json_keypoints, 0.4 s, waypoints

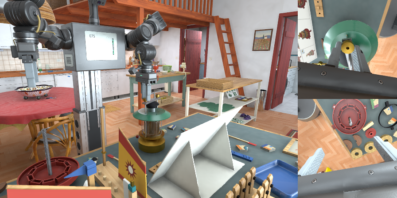R 480 -450 400, 0 0 -100, 96 -29 0, 110. L 557 -14 285, 0 0 -100, -99 15 0, 27. Base. Camera 1194 -589 490, -71 66 -24, 68 73 0
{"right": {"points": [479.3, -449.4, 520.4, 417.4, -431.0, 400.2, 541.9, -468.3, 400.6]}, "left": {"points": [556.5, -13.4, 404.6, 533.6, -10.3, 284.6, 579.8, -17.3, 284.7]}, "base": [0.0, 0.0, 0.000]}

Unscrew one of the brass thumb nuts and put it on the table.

{"right": {"points": [479.5, -448.8, 520.6, 417.5, -430.6, 400.4, 542.0, -467.8, 400.9]}, "left": {"points": [556.5, -14.1, 405.6, 550.1, -21.7, 285.6, 563.6, -7.0, 285.6]}}
